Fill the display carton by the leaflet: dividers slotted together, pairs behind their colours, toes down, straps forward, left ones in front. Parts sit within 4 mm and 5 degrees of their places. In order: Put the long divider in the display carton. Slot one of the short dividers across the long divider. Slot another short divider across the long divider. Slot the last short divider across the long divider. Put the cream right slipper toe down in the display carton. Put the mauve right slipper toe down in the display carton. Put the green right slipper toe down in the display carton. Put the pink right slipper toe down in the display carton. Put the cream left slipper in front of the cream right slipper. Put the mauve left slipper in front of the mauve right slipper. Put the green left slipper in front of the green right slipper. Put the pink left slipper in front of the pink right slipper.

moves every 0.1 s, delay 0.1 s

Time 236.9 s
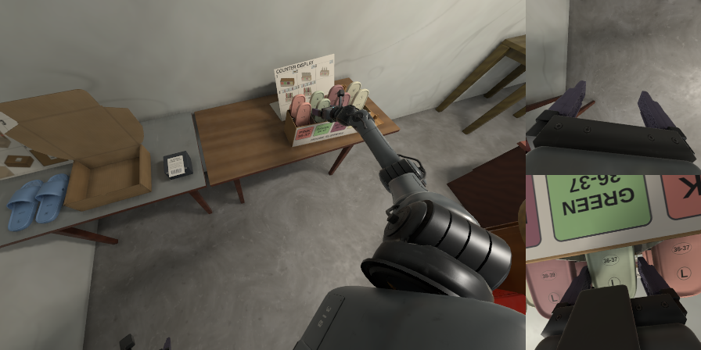C561 R578664445476551583404501472084e607620312 L412685199465593513591530529094e499648137 E451560

R509477472e524504473
R509471470e523503472
R510464469e522500473
R509465473
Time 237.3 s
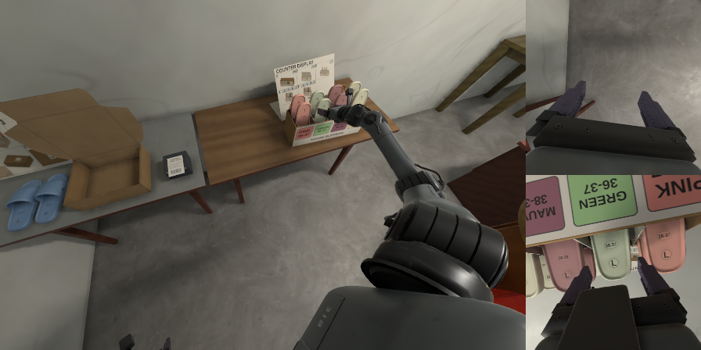C561 R581652432476551583404501472084e618621300 L412684199465593513591530529094e498648137 E451560

R507474480
R504485488500500500500
R502493496
hold
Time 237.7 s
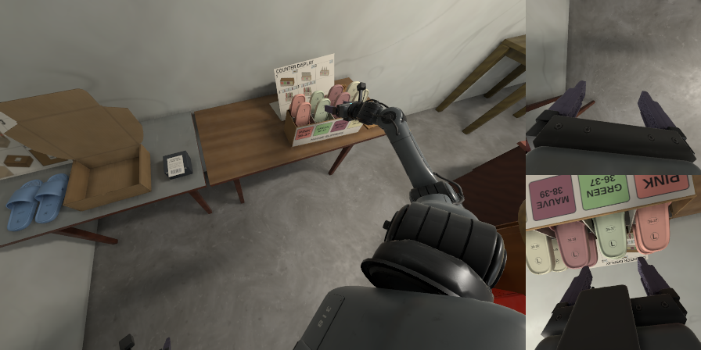C561 R584642424477551583404501472084e621620295 L412684199465593513591530529094e498648137 E451560

hold
hold
hold
hold
